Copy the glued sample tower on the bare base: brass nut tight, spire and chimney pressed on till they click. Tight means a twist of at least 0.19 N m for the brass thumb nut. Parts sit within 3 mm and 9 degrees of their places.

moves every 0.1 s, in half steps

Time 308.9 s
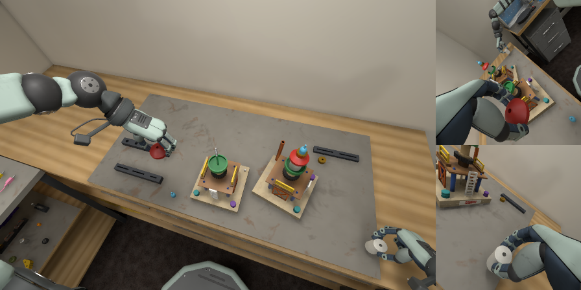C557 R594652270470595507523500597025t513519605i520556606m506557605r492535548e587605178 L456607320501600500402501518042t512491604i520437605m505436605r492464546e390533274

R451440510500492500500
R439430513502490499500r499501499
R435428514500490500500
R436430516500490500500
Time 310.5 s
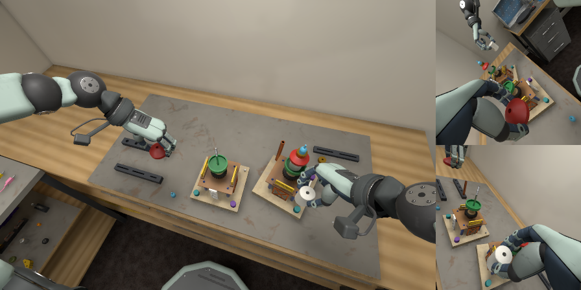C557 R538606290470595495484500599025t513519605i520556606m506557605r491536546e588565205 L456607320501600500402501518042t512491604i520437605m505436605r492464546e390532274

R421462531502482499500
R419462531500482500500
R416466532501482502500
R416466532501482502500
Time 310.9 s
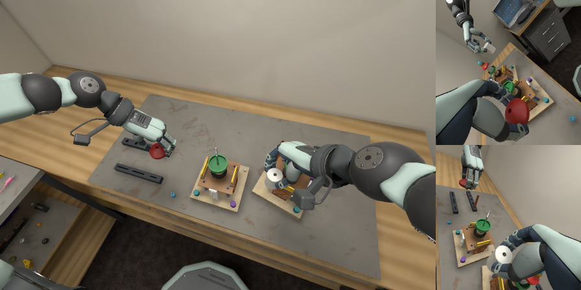C557 R524599296470595492473500596025t513519605i520556606m506557605r491536546e582553217 L456607320501600500402501518042t512491604i520437605m505436605r492464546e390532274

R419464529500484500500
R425466530500484500500e458470558
R432474532502486501500e460480557
R445484532502492501500e464486550
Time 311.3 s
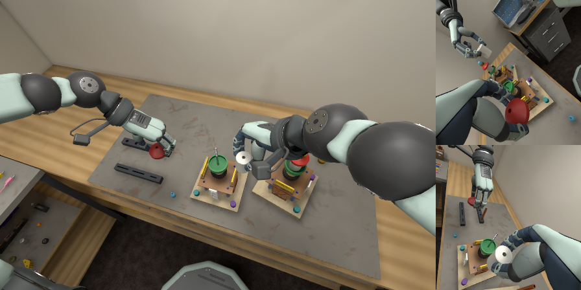C557 R506592304472595488461500592025t513519605i520556606m506557605r491536546e573546229 L455607320501600500402501518042t512491604i520437605m505436605r492464546e390532274

R457492533500496500500t502512497i499493498
R465498531
R469502530
R471504529
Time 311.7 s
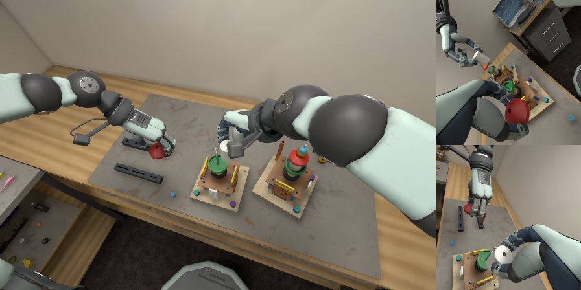C557 R499592311472595487460500592025t513518605i520556605m505556605r491536546e566544238 L456607320501600500402501518042t512491604i520437605m505436605r492464546e390532274

R471506529
R473508529
R474508526
R481510520
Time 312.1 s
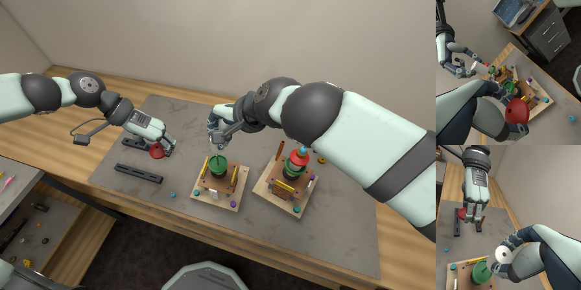C557 R493594317472595487460500592025t513518604i520556605m505556605r491536546e560544244 L455607320501600500402501518042t512491604i520437605m505436605r492464546e390532273

R487512514
R494512508
R497510503
hold
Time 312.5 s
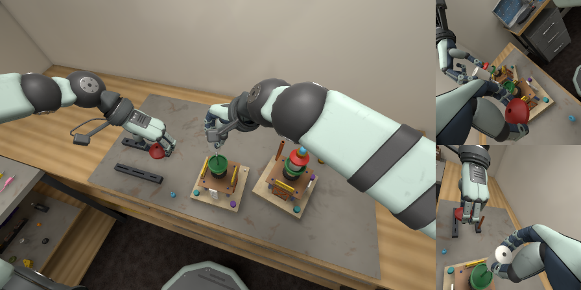C557 R492597319472595487460500592025t513518604i520556605m505556605r491536546e558545247 L455607320501600500402501518042t512491604i520437605m505436605r492464546e390532273

hold
R501500498
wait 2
R499498498
hold
R499500498502500499500
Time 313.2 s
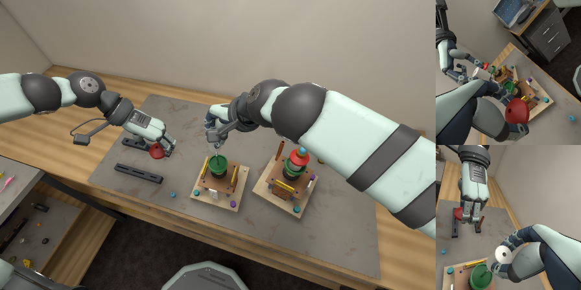C557 R492597320472595488460500592025t513518604i520556605m505556605r491536546e558545247 L455607320501600500402501518042t512491604i520437605m505436605r492464546e390532273

R501502498506500498500
R501504496508500498500
R501504496
R501504498
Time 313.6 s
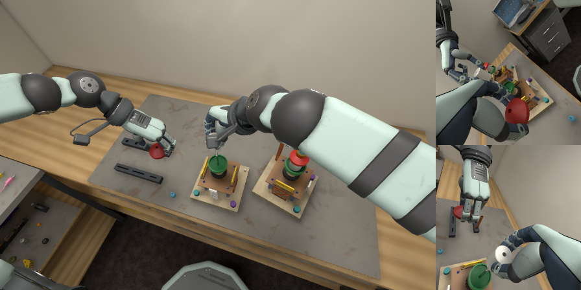C557 R492598320473596491460497592025t513518604i520556605m505556605r491536546e559545247 L456607320501600500402501518042t512491604i520437605m505436605r492464546e390533273

hold
hold
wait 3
R501500496
R503500495
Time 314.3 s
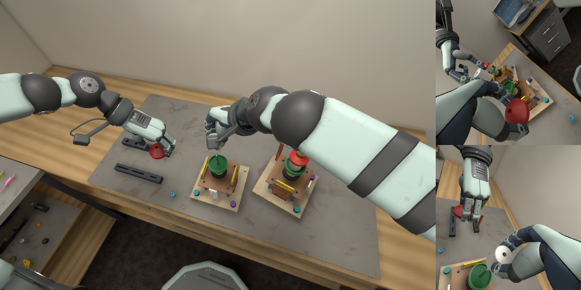C557 R492598319473596491460497592025t513518604i520556605m505556605r491536546e559545247 L455607320501600500402501518042t512491604i520437605m505436605r492464546e390532273

Rt500513497m500495498
hold
hold
hold
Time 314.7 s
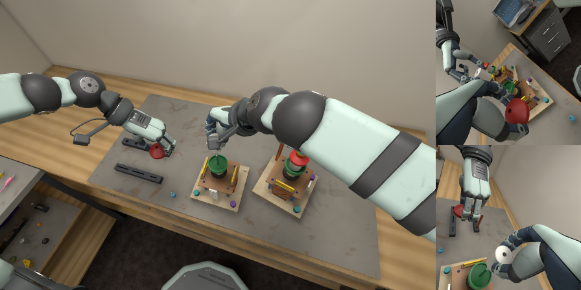C557 R492598319473596491460497592025t513518604i520556605m506557605r491536546e559545247 L455607320501600500402501518042t512491604i520437605m505436605r492464546e390532273

R499500496
R499502496
hold
R501502498
R501504498
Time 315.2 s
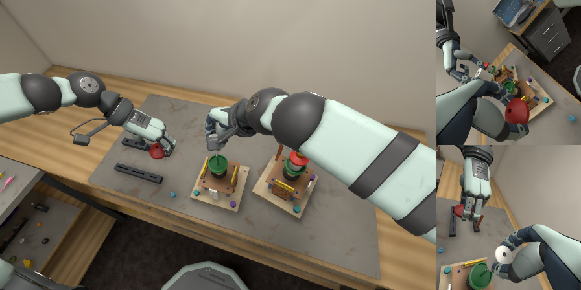C557 R492599319473596491460497592025t513518604i520556605m506557605r491536546e559545247 L455607320501600500402501518042t512491604i520437605m505436605r492464546e390532273

R501508496
R501510496
R501510496
R501510496
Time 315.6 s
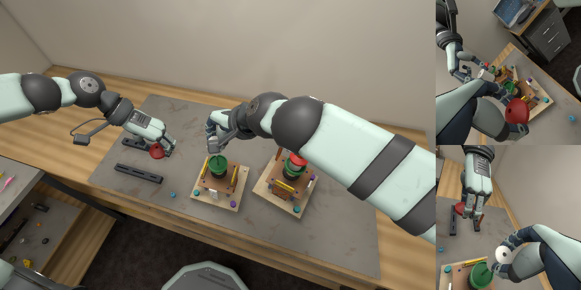C557 R492601319473596491460497592025t513518604i520556605m506557605r491536546e560546247 L455607320501600500402501518042t512491604i520437605m505436605r492464546e390533273

R501508496
hold
hold
hold
R501502498
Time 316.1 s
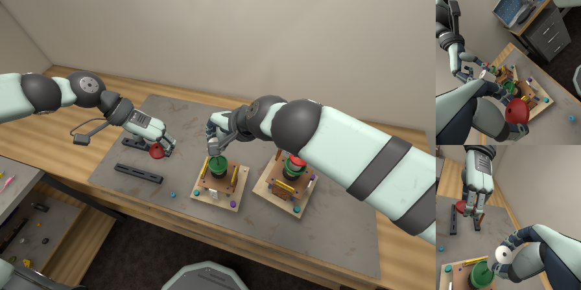C557 R492602319473596491460497592025t512519604i520556605m506557605r491536546e560546247 L455607320501600500402501518042t512491604i520437605m505436605r492464546e390532273

R500508500t502512497
R502520499
R502528499
R502532499
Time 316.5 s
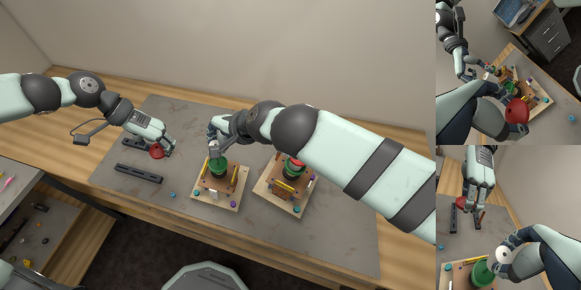C557 R492606319473596491460497592025t513519604i520556605m506557605r491536546e561548248 L455607320501600500402501518042t512491604i520437605m505436605r492464546e390532273

R501530498
R501522496e505516511
R501512496
R503506497
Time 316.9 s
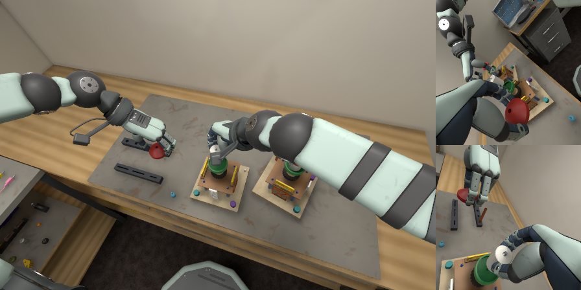C557 R492611319473596491460497592025t513519604i520556605m506557605r491536546e562551250 L455607320501600500402501518042t512491604i520437605m505436605r492464546e390532273

hold
hold
hold
R501502498
R501508498
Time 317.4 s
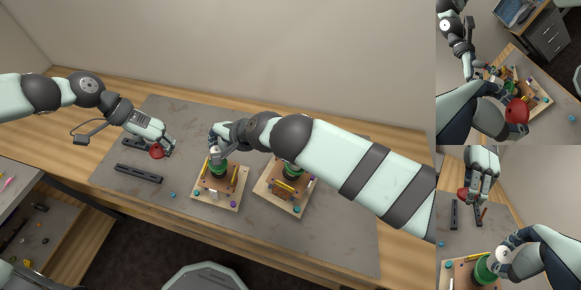C557 R492611319473596491460497592025t514519604i520556605m506557605r491536546e562551250 L455607320501600500402501518042t512491604i520437605m505436605r492464546e390532273

R499520498
R499528498
R499530498
R501524496500500500500
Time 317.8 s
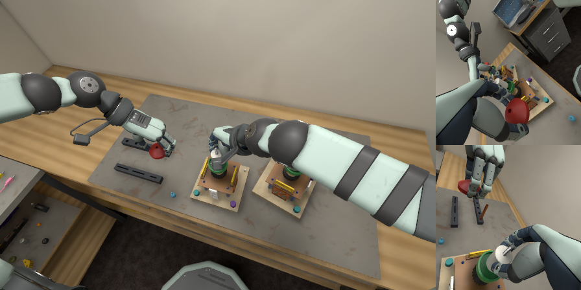C557 R492616319473596491460497592025t513519604i520556605m506557605r491536546e562553252 L456607320501600500402501518042t512491604i520437605m505436605r492464546e390532274

R501516496
R499508498
R499504498 Lt502487499m500507498
hold
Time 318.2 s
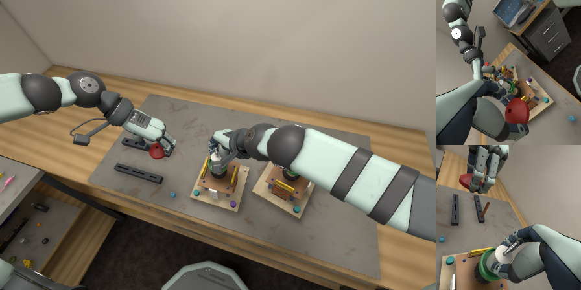C557 R492619319473596491460498592025t513519604i520556605m506557605r491536546e562554253 L455607320501600500402501518042t513491604i520437605m505437605r492464546e390532273

hold
hold
hold
R499500498
R501502498
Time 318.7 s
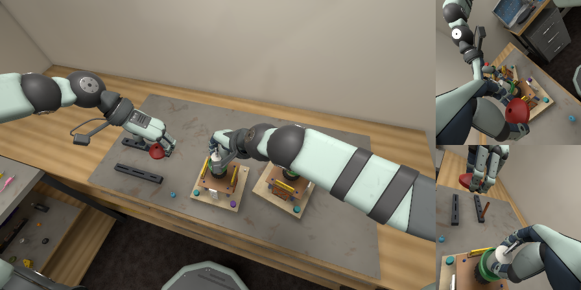C557 R492619319473596491460498592025t513519604i520556605m506557605r491536546e562554253 L456607320501600500402501518042t514491604i520437605m505437605r492464546e390532273

R501504498
Lt500487499
Rt500509499i499494499m500496499
Rt500503500i500498500m500499500
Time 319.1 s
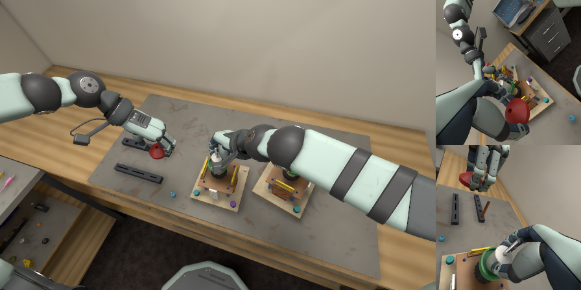C557 R492620319473596491460498592026t513518604i520556606m506557605r491536546e562554253 L456607320501600500402501518042t513491604i520437605m505437605r492464546e390532273

Rt500499500i500501500m500501500
hold
Ri500501500m500501500
Rt500499500i500501500m500501500
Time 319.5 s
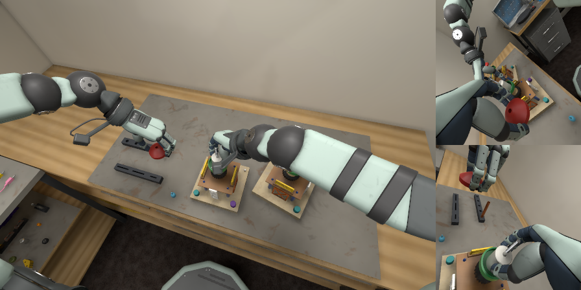C557 R492620319473596491460498592029t513517604i521558606m506558605r491536546e562554253 L455607320501600500402501518042t513491604i520437605m505437605r492464546e390532273

Rt500497500i500503500m500503500
Rt500493500i500509500m500508500r500499503
Rt500493500i500510500m500509500r500498505
Rt500496500m500507500r501498507 Lt499487499
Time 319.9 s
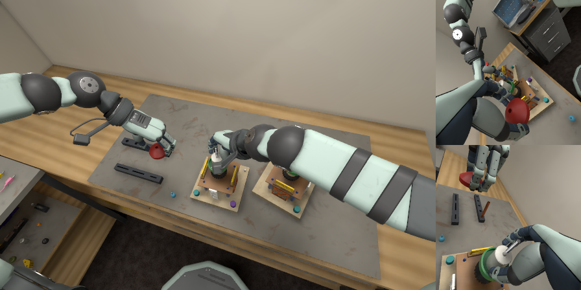C557 R492620319473596491460498592043t513510604i521567606m506566605r491534550e562554253 L455607320501600500402501518042t513491604i520437605m505437605r492464546e390532273

Ri499503500
Rr500500504
hold
hold
R501492498
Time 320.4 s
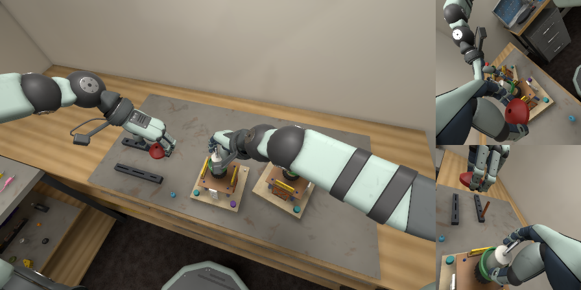C557 R492620319473596491460498592046t513510604i520568606m506568605r491534555e562554253 L455607320501600500402501518042t512491604i520437605m505437605r492464546e390532273

R501484498
R504474499
R504466501
R509458504
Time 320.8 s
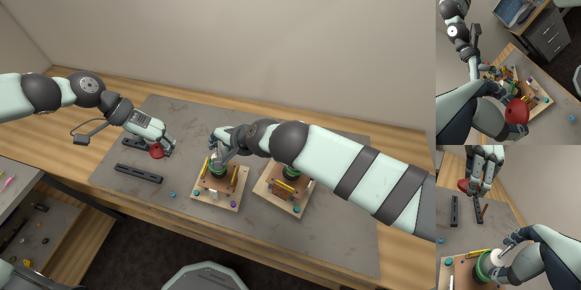C557 R493615320473596491460497592046t513510604i520568606m506568605r491534555e562552251 L455607320501600500402501518042t512491604i520437605m505437605r492464546e390532273

R514450504
R521444507
R527444509 Lt502486499
R549454517501498498500
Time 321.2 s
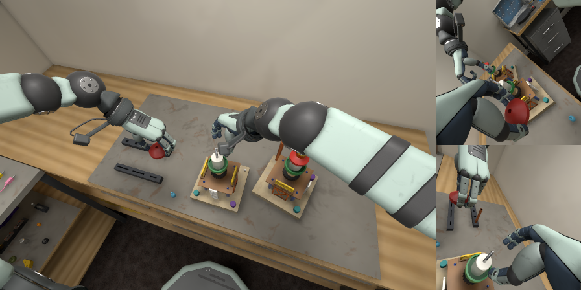C557 R497605322473596491460497592046t513510604i520568606m506568605r491534555e562548248 L455607320501600500402501518042t512491604i520437605m505437605r492464546e390532273

R568466527502494493500
R580480531502492491500
R583488535504492493500e503510503
R582492533504492493500e504512507
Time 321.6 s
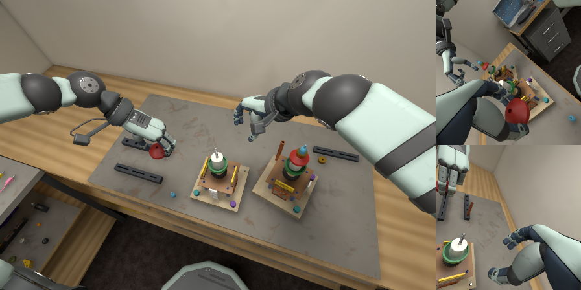C557 R512600328478597491455498589046t513510604i520568606m506568605r491534555e563548246 L456608320501600500402501518042t513491604i520437605m505437605r492464546e390533273

R583494528504492491500
R583490528504492491500
R583490530504492491500
R585494528504492491500
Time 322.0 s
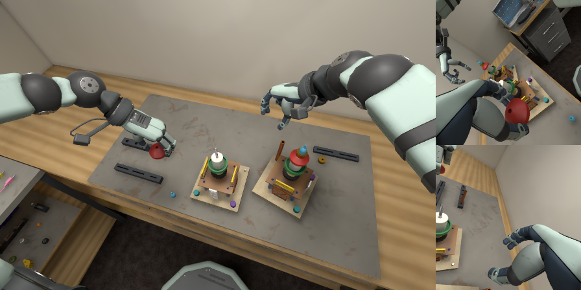C557 R530598335485599493450499587046t513510604i520568606m506568605r491534555e562549248 L456607320501600500402501518042t513491604i520437605m505437605r492464546e390532273

R585506522504492493500t500502500i500499500m500499500
R581520514504494493500t500505500i500498500m499498500
R581530508504494493500t500502500i500499500
R582536502504494493500t500502500i500499500
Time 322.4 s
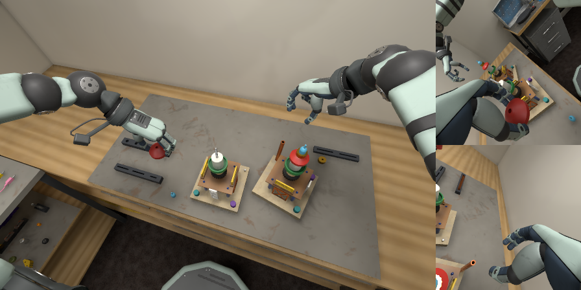C557 R548601339490599494446499584041t513513604i520567606m505567605r491534555e562552251 L456607320501600500402501518042t513491604i520437605m505437605r492464546e390532273

R583542499504494493500t500506499i500496499m500496499r500500499
R583542499507494494500t499500500i500499500m500499500r500500501
R583544499505492495500t500504500i500497500m500498500r501500500
R580548502504492493500t499500500i500499500r500500501
